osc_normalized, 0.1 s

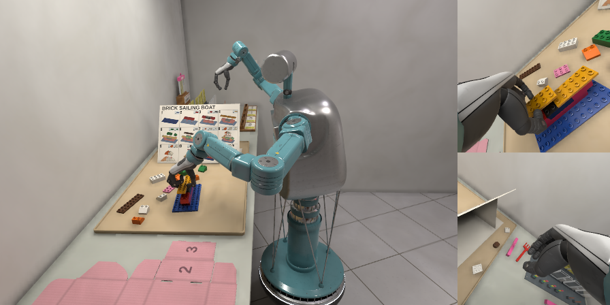R 426 -349 324, -1 0 -100, 99 -14 -1, 16, tips 15 31 124, 21 63 125, 4 62 125. L 524 323 72, 1 0 -100, -100 -8 -1, 16, tips 17 -24 107, 17 -66 108, 6 -44 63. Base. Camera 241 1240 617, 10 -91 -40, -100 -9 -5

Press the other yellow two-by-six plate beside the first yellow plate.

[0.000, 0.000, 0.000, 0.000, 0.000, 0.000, 0.66, 0.000, 0.000, 0.000, 0.000, 0.000, 0.000, 0.000, 0.000, 0.000, -0.024, 0.032, 0.001, 0.000, 0.000, 0.000, 0.98, 0.000, 0.000, 0.000, 0.000, 0.000, 0.000, 0.000, 0.000, 0.000, 0.000, 0.000, 0.000]
